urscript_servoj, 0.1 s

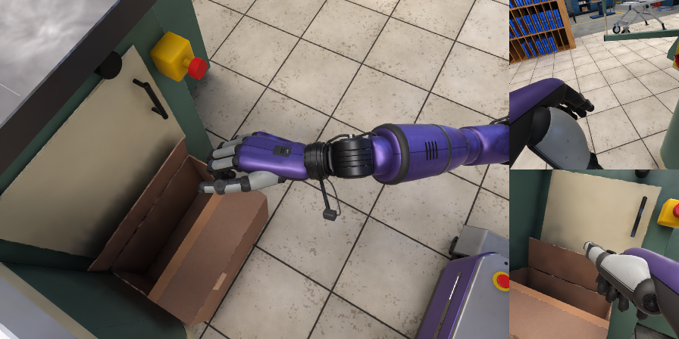R joints 56 11 -41 91 3 -42 49, 985 36 337, 36 45 -82, 90 6 43, 0, tips 112 168 140, 39 109 163, 9 113 172, -21 104 163, -52 95 141. L joints -16 138 23 145 -115 85 16, 635 507 507, 41 2 -91, 5 -100 0, 168, tips 26 18 216, 37 -182 218, 7 -183 219, -22 -184 213, -49 -181 180. Torso joints 14. Camera 752 206 1193, 23 -28 -93, -85 -52 -6
servoj([0.9764, 0.1879, -0.7148, 1.5949, 0.0532, -0.7272, 0.8635]) # right
rq_move(255) # right
set_thumb([0.112, 0.168, 0.140]) # right
set_index([0.039, 0.109, 0.163]) # right
set_middle([0.009, 0.113, 0.172]) # right
set_ring([-0.021, 0.104, 0.163]) # right
set_little([-0.052, 0.095, 0.141]) # right
servoj([-0.2783, 2.4126, 0.4101, 2.5382, -2.0108, 1.4905, 0.2769]) # left
rq_move(0) # left
set_thumb([0.026, 0.018, 0.216]) # left
set_index([0.037, -0.182, 0.218]) # left
set_middle([0.007, -0.183, 0.219]) # left
set_ring([-0.022, -0.184, 0.213]) # left
set_little([-0.049, -0.181, 0.180]) # left
set_torso([0.014])

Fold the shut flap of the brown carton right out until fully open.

servoj([1.0271, 0.1237, -0.7688, 1.4654, 0.0052, -0.6482, 0.8157]) # right
set_thumb([0.112, 0.167, 0.140]) # right
set_little([-0.053, 0.095, 0.141]) # right
servoj([-0.2785, 2.4122, 0.4101, 2.5367, -2.0093, 1.4888, 0.2740]) # left
